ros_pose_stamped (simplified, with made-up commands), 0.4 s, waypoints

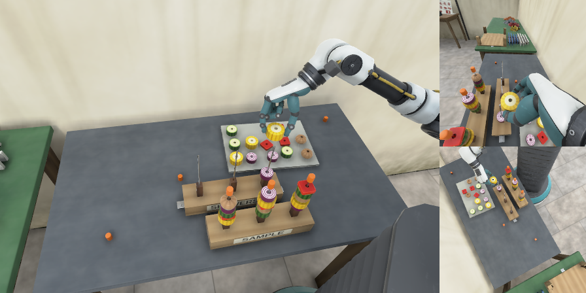R 433 -259 266, -17 48 -86, 95 31 -1, 26, tips 16 18 124, 15 73 126, 6 45 65, -10 41 58, -22 41 53. Base. Camera 327 265 791, 29 -58 -76, -87 -48 4
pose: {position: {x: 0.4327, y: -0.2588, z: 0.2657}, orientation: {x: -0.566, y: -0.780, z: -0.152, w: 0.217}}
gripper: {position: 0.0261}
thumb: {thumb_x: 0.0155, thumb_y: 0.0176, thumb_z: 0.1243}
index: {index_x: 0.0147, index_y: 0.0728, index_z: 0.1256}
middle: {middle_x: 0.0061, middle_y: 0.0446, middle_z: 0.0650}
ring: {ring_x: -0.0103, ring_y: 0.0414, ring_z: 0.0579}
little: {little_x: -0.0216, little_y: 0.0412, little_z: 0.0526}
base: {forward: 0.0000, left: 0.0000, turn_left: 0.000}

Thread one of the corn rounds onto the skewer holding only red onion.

pose: {position: {x: 0.4175, y: -0.2350, z: 0.2660}, orientation: {x: -0.518, y: -0.811, z: -0.144, w: 0.230}}
gripper: {position: 0.0106}
thumb: {thumb_x: 0.0162, thumb_y: 0.0246, thumb_z: 0.1233}
index: {index_x: 0.0156, index_y: 0.0651, index_z: 0.1245}
middle: {middle_x: 0.0062, middle_y: 0.0447, middle_z: 0.0650}
ring: {ring_x: -0.0104, ring_y: 0.0414, ring_z: 0.0579}
little: {little_x: -0.0212, little_y: 0.0408, little_z: 0.0528}
